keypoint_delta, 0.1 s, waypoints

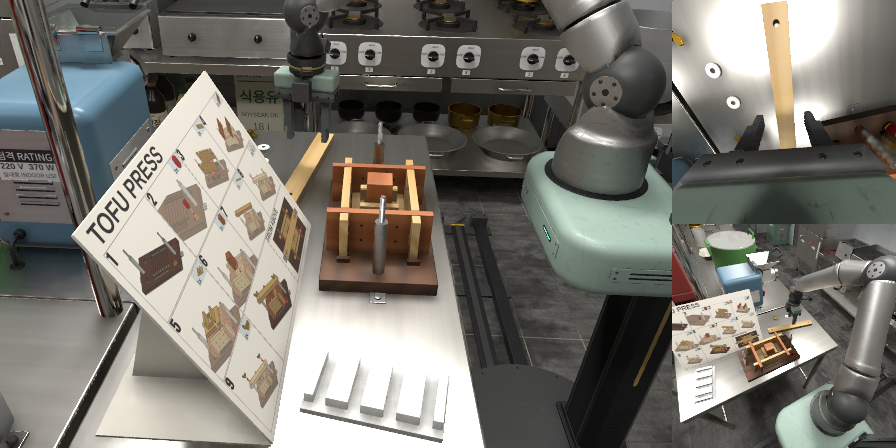R -49 438 981, 0 100 0, 97 0 -23, 57. Camera 522, 1 55 84, 100 -1 0

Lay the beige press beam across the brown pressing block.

R499525500502501501502500500
